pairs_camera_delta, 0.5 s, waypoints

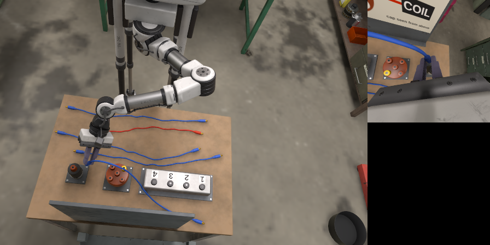R -354 142 1013, -38 87 32, -79 -12 -60, 14. Base. Camera 1256, 16 -44 -88

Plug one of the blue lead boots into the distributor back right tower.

position x=+55 y=+46 z=+72 rotation rx=-9.4 ry=+30.3 rz=+4.3 grip=-14
